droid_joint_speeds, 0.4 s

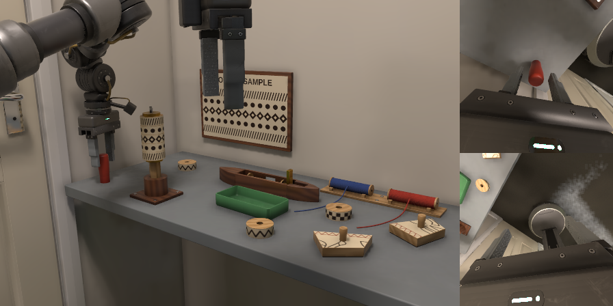R joints 153 -14 -131 87 -26 62 -154, 453 62 300, 0 0 -100, 0 -100 0, 110. L joints 115 32 99 95 66 19 -74, 283 704 62, 0 -1 -100, -58 -81 1, 52. Torso joints 597. Base. Camera 330 -474 366, 23 94 -25, 97 -24 -2

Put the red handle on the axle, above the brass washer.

[0.00, 0.00, 0.00, 0.00, 0.00, 0.00, 0.00, 0.00, -0.09, 0.03, 0.08, -0.01, -0.03, -0.08, -0.01, 0.87, 0.000, 0.000, 0.000, 0.000]
